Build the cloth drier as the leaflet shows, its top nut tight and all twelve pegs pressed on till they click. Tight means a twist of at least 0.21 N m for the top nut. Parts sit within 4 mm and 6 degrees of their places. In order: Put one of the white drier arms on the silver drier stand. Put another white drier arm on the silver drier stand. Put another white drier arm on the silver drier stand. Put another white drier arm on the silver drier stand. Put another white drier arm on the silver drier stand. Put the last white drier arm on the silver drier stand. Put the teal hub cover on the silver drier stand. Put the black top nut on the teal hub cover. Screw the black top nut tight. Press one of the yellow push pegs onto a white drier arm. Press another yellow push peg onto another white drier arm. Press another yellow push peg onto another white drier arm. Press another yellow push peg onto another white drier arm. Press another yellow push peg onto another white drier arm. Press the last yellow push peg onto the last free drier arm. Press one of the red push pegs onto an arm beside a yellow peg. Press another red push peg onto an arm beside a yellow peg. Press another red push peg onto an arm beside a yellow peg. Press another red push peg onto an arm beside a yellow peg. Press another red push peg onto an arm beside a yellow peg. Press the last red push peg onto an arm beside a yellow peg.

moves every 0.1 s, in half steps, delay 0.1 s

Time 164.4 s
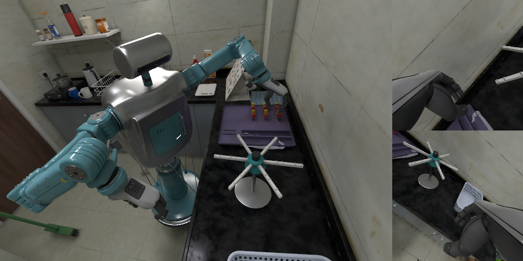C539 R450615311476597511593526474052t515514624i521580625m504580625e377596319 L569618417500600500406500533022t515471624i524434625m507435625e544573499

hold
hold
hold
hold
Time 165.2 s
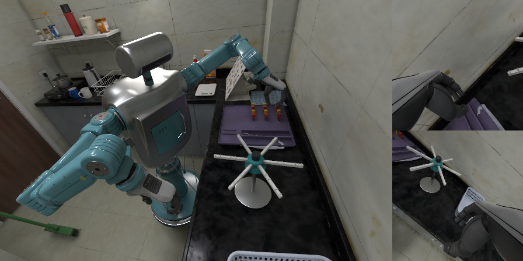C539 R457615312476597510594526479052t515514624i521580625m504580625e383596317 L572618425500600500404500527022t515471624i524434625m507435625e542573506

L547500582500466500500
L554502595500456500500
L560506603500448500500
L561516604502444499500
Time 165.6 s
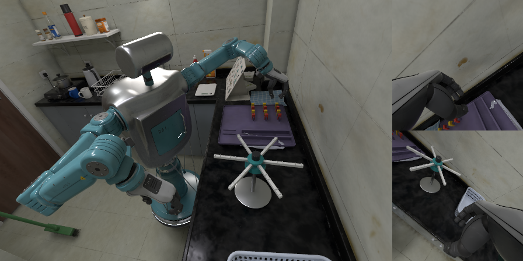C539 R457615312476597510594526479052t515514624i521580625m504580625e383596317 L581618442500600499400500503022t515471624i524434625m507435625e540580515

L558526601503444500500
L555536596503444500500
L552544593502444499500
L550554587502444499500
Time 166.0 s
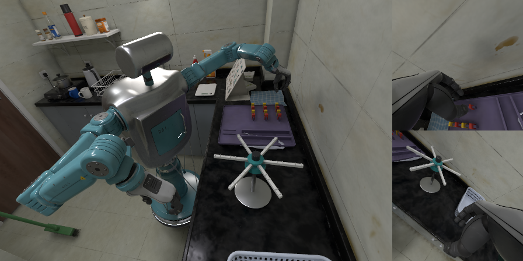C539 R457615313476597510594526479052t515514624i521580625m504580625e383596317 L595625467499600500410499457022t515471624i524434625m507435625e538587521

L547564582502444499500
L545574576502444499500
L540584570502444499500
L536592561502446499500
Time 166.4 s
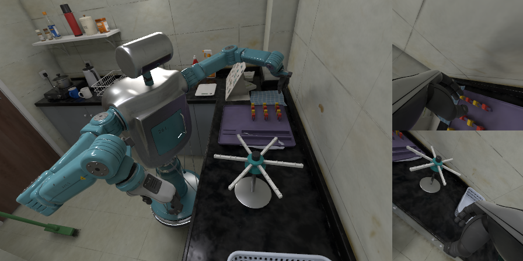C539 R457615313476597510594526479052t515514624i521580625m504580625e383596317 L604637483499600500431500428022t515471624i524434625m507435625e539590520

L530596550499450498500
L522592536499458498500
L514582525502464499500
L509570516502470499500
